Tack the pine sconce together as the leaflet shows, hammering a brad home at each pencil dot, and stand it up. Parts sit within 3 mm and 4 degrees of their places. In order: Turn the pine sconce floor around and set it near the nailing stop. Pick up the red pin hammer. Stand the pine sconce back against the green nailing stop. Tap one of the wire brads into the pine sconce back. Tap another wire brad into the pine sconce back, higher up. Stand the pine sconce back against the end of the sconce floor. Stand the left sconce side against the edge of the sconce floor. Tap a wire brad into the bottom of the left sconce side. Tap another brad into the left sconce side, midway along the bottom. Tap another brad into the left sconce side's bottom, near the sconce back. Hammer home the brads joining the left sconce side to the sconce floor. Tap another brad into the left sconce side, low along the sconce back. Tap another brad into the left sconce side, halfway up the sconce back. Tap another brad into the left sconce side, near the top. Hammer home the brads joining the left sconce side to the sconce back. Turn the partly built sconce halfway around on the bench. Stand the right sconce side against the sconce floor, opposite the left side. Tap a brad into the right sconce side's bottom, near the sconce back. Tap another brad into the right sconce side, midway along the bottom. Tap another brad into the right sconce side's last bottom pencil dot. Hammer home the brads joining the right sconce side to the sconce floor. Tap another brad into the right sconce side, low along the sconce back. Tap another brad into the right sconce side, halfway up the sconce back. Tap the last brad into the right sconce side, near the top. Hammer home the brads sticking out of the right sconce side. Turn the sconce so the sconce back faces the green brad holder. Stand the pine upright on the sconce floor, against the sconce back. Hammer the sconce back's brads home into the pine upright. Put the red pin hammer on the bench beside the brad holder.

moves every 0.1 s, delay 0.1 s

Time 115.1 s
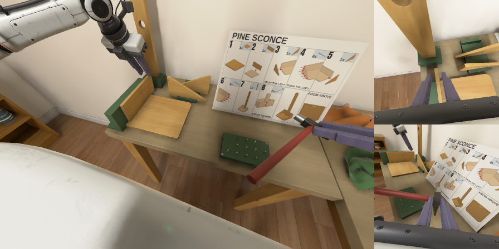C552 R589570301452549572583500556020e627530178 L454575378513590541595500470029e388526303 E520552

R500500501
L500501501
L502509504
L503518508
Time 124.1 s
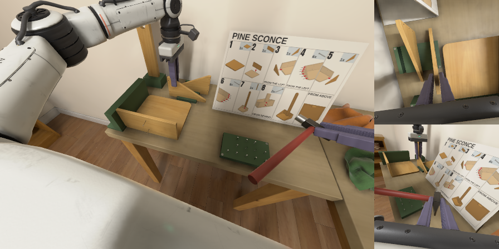C552 R590570301451550572583500556020e627530178 L485585374500600500471500404011e431524323 E520552

hold
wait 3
L500489500
L500479497500499500500
L500481486500491500500e490488496
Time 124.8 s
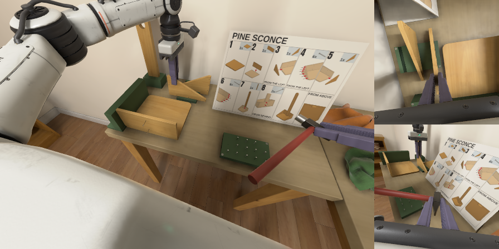C552 R590570301451550572583500556020e627530178 L485582374500600500471500404010e431523322 E520552

L499490473500481500500
L498495465499475500500
L499497462499473500500
L501499460499472500500
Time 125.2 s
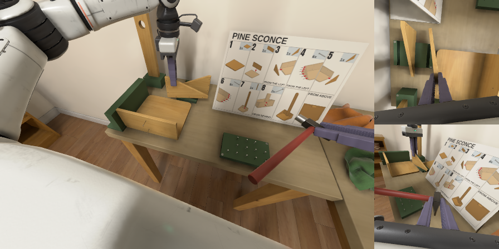C552 R590570301451550572583500556020e627530178 L485578362500600501500501400010e424520321 E520552

L503500460499472500500
L507500461499471499500e491494496
L510500461499471499500
L512501461498471500500
